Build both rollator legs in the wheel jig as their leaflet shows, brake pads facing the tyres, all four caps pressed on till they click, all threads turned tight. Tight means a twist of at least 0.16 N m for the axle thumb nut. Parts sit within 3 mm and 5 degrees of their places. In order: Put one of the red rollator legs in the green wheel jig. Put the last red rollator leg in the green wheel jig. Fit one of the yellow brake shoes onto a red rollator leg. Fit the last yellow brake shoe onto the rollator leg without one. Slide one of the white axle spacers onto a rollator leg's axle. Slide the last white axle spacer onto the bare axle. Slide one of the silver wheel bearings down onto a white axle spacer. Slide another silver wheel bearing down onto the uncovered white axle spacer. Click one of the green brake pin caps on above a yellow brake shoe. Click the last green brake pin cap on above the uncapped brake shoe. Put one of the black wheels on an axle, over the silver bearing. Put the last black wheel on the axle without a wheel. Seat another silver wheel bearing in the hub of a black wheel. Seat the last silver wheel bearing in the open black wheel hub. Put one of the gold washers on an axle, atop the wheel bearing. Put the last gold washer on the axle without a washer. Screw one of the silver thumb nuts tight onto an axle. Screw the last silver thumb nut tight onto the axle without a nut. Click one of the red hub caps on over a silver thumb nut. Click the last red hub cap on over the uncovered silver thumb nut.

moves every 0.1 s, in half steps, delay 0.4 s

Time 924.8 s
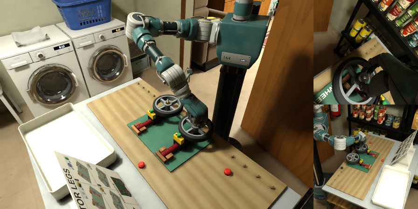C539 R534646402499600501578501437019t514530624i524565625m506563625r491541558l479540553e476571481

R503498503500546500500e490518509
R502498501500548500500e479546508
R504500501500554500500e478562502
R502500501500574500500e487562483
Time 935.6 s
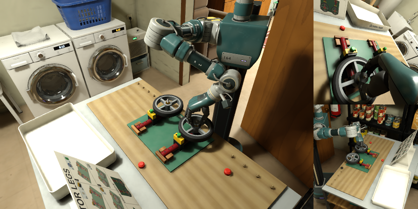C539 R534646402501600500401501515019t515529624i524564625m506561625r490542556l478542551e500567445

R502500501500406500500t500498500i500502500m500502500e462482550
R503500503500394500500t500497500i500504500m500504500
R502498501500390500500t500495500i500504500m500507500r500500503l500498504e444490582
R502498501500390500500t500497500r500499503l500499503
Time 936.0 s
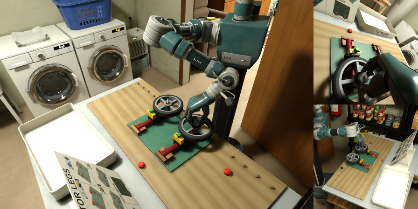C539 R534646402501600500400501494022t515527624i524565626m506563625r490542556l478542551e498566447

R502498501498390501500t500499500m500504500r500499507l501498506e445504599
R502500501498392499500m500501500l501500503
R502500499498396499500l500500503e469500582
R502500499498414499500r500500502l500500502
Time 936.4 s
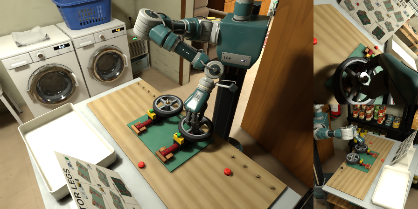C539 R534646402501600501426501432029t515524624i524569625m506567625r490542556l478542551e489563460

R502498499499432498500r500500502e501472527
R502498499500440500500r500500502
R501498498500446500500l501500501
R501500498500452500500e493514506
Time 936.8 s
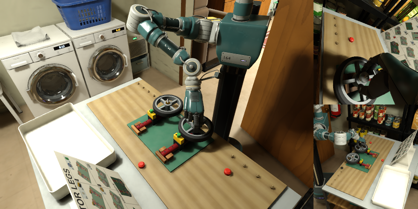C539 R534646402500600501505501400033t515523624i523570626m506571625r490541563l478540557e480563479

R501498498498454499500r500499501l500499501e473560516
R501500502499452498500l500499501
R501500502500442500500
R504500501500432500500
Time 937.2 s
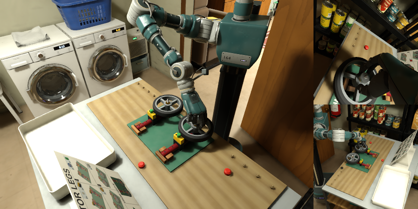C539 R534646402500600501546501411033t515523624i523570626m506571625r490541565l479540558e481556481

R504500501498426501500
R504500501498414501500e506546457
R504500501500400500500
R504500499500392500500e530530417
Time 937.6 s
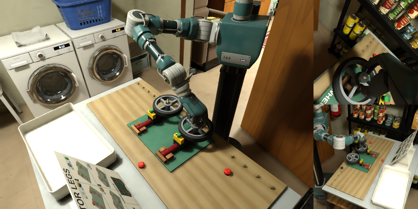C539 R534646402501600501576500435033t515523624i523570626m506571625r490540566l478539560e477569483

R504500499500388500500
R504498501498388501500e548508412
R505500503499390502500
R502500501499400502500
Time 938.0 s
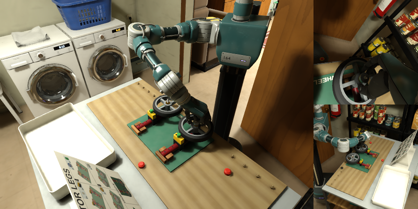C539 R534646402501600501600499496032t515523624i523570626m506571625r490540566l478539560e478580474

R502500499501412502500e546498441
R500500500501428504500
R502498501499442504500
R502500501499464502500
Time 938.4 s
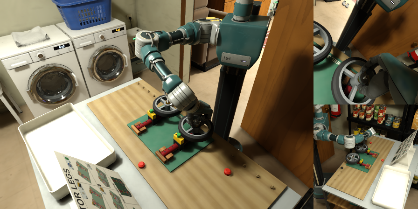C539 R535646402502600500572499569032t515523624i523570626m506571625r490540566l478539560e487583457

hold
R501500502501498502500
R502500501
Rt500501500i500498500m500499500
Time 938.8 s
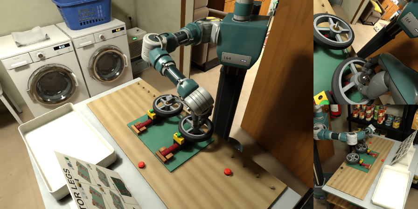C539 R535646402502600501534499594032t515523624i523570626m506571625r490540566l478539560e494582447

R502500499501502502500t500504500i500495500m500496500
Ri500495500
R501498502501504502500t500504500i500494500m500496500
R502498501501506502500t500504500i500494500m500496500
R502500501501508502500i500494500m500496500
